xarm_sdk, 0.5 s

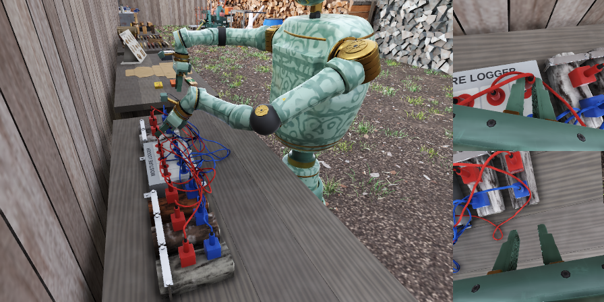R 488 -332 212, 18 -1 -98, -1 -100 1, 28. L 614 -92 119, 67 -29 -68, -40 -91 -1, 12. Base. Camera 671 848 578, -29 -81 -51, -94 33 0
right.set_servo_cartesian([487.8, -331.5, 211.9, 179.5, -10.5, -0.7])
right.set_gripper_position(220)
left.set_servo_cartesian([614.3, -92.1, 119.3, -179.3, -47.1, -24.3])
left.set_gripper_position(93)
base.move(0.0, 0.0, 0.0)

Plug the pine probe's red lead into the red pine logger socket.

right.set_servo_cartesian([487.9, -331.6, 211.8, 179.5, -10.5, -0.7])
left.set_servo_cartesian([614.6, -92.5, 100.7, -179.3, -47.0, -24.4])
left.set_gripper_position(4)
base.move(0.1, 0.0, 0.0)
